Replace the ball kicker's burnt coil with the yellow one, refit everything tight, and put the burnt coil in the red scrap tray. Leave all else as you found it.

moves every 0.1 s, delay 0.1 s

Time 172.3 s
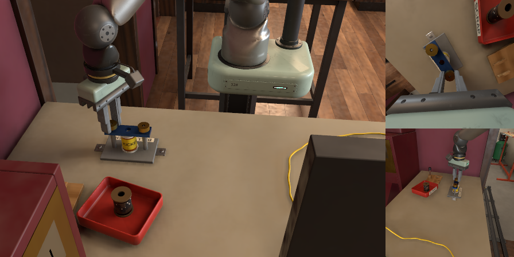C539 R452631416500600500447500415023e511532472

hold
hold
hold
hold
hold
R499484499499501499500
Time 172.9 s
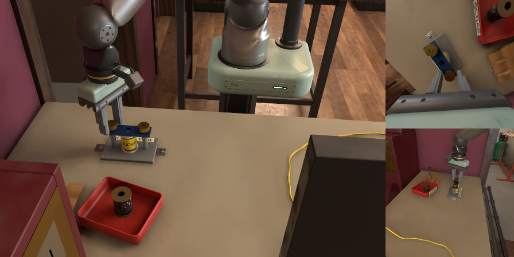C539 R452631416500600500446500416034e511532472

R498468496497504499500
R492459486492512498500
R485457472486520496510
R477468460482525494500
R472483451481526492500
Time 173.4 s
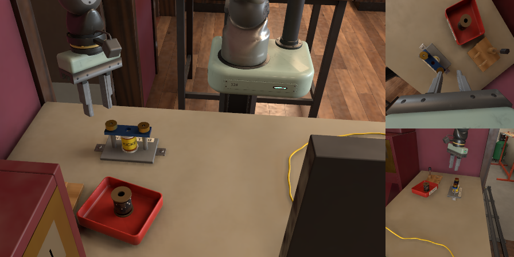C539 R447613407502599484428490431044e510530476

R469497446481526489500
R468505446481525487500
R469512447481524486500
R470518449482521487500
R475520458486515490500
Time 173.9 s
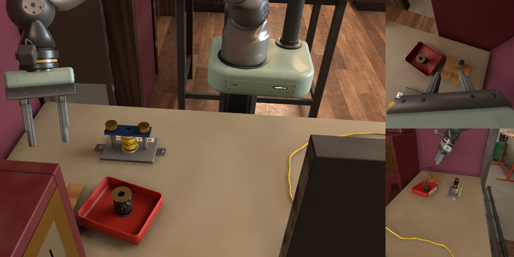C539 R431613378508586449403494476044e495544468

R482520470491508494500
R490514484495504497500
R497507494
hold
hold
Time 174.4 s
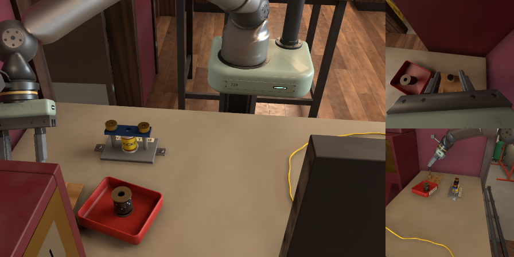C539 R424620367508578438401500487044e486557463

hold
hold
R500507500500501500482
R500514500
R500516500500501500500
R500513500
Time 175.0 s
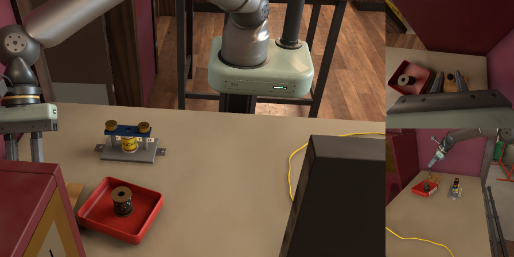C539 R424623367507578438401500488026e485558462

R500509500
R500507500
hold
hold
R500500500500500500474
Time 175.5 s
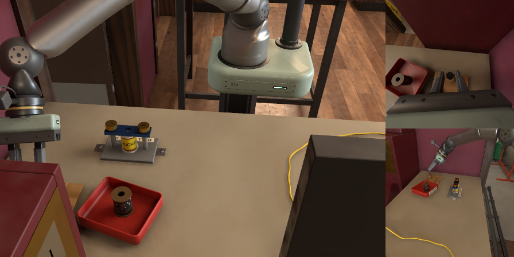C539 R424628367507578438401500489026e485559462

hold
hold
hold
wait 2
R500488500
R500475500
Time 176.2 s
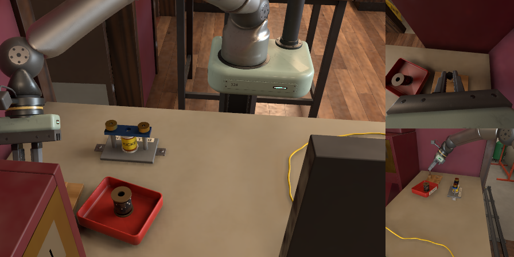C539 R424628367507578438401500489015e485559462

R503463503500501500500
R506457508500502500500
R514456518500503500500
R521462527500504500500
R527470534500505500500
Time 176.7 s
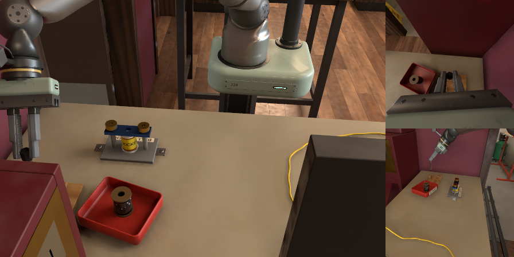C539 R427609371505578438400500492015e491547467

R531480539501505500500
R533489541501504500500
R534496542501504500500
R533503542501505499500
R533508542501505499500
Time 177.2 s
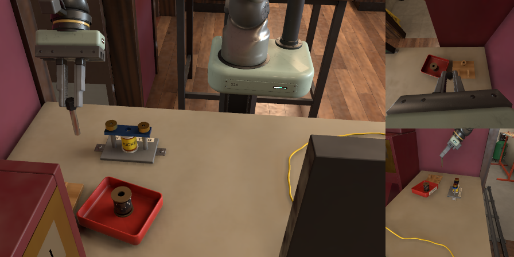C539 R444599392499578438400499501015e510524485

R531516540500504500500
R528523536500504500500
R520527525501503500500
R512526514
R505518506
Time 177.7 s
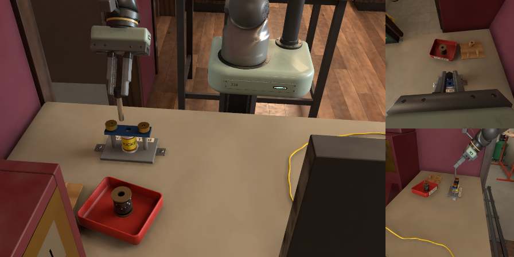C539 R460610413494578438400500509015e520516501

R501507502
hold
R500501500
hold
hold
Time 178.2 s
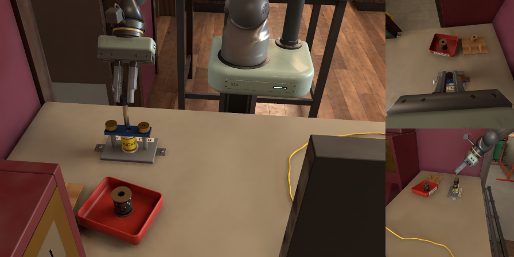C539 R461613414494579438400500509015e520516501

hold
R500503500
R499507500
R499509500
R500510500
R500514500
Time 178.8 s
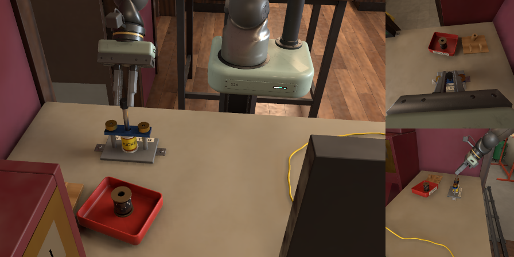C539 R461616414494579438400500509015e518517499

R500518500
R500519500
R500517500
R500512500
R500507500
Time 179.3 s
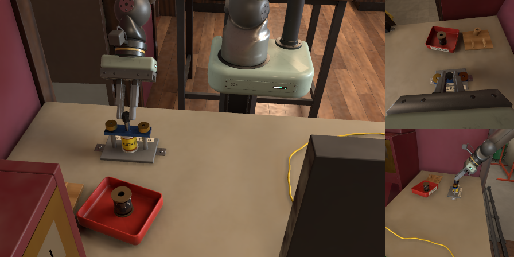C539 R461626414494579438400500509015e514519495

hold
R500501500
hold
hold
R500501500500500500512
hold
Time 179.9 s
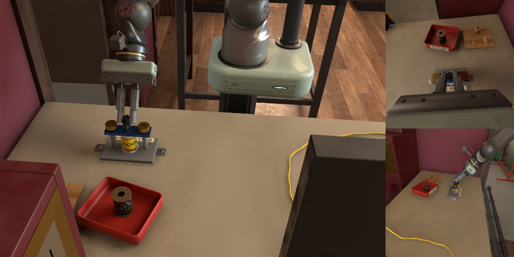C539 R461626414494578438400500509015e514519495

hold
hold
R500500500
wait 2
R500486501
R501470502501497500500
R503457506503491500500
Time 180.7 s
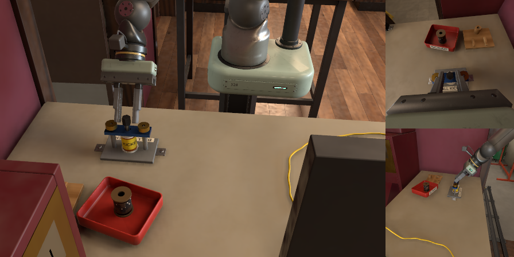C539 R461622414494578438400500509027e517517497

R503454510505486500540
R502462512505487500540
R501476511503491500540
R501489505502496499540
R500497502501499499540
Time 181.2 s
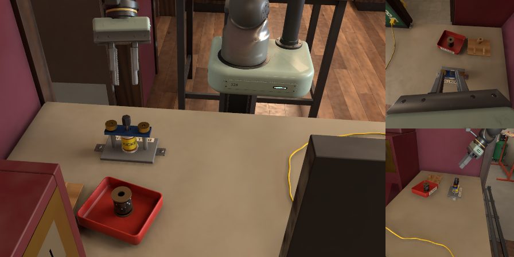C539 R462603419506582444401500489027e521515504

R500500500500500500540
R500500500499500500540
R500500500500500500540
R500501500500500500510
hold
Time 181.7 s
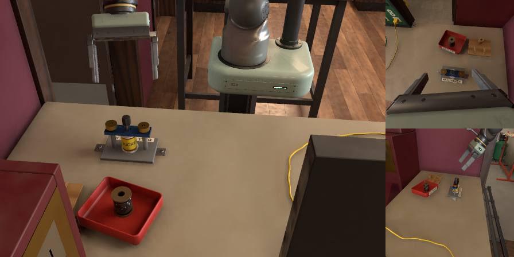C539 R462603419506583444401500489109e521515504

hold
hold
hold
hold
hold
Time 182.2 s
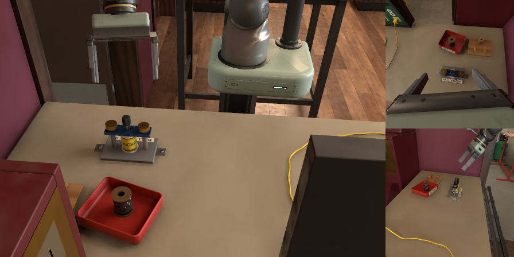C539 R462603419506582444401500489110e521515504

hold
hold
hold
hold
hold
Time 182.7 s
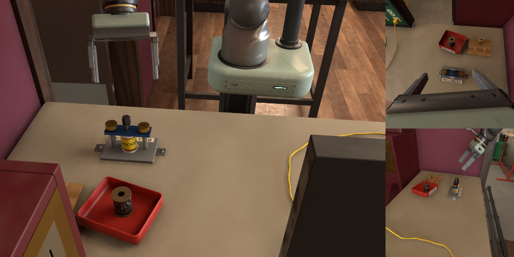C539 R462603419506582444401500489110e521515504

done
